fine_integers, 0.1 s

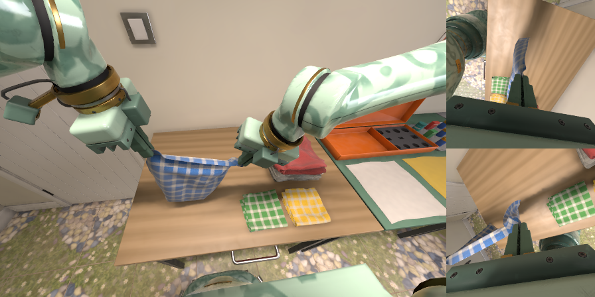R 369 -93 1054, 30 29 -91, -25 -90 -37, 2. L 372 115 1122, 10 -9 -99, 99 -1 10, 2. Base. Head -8 48. Camera 154 -11 1346, 66 -9 -74, -14 -99 0
36867,-9327,105426,-27420,4337,-3577,231,37246,11466,112175,21438,21019,114,190,0,0,0,-1386,8365

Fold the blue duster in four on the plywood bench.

37585,-9280,105070,-27058,2963,-4314,0,38041,10793,113600,21514,21054,514,0,-2,-2,0,-1392,8371
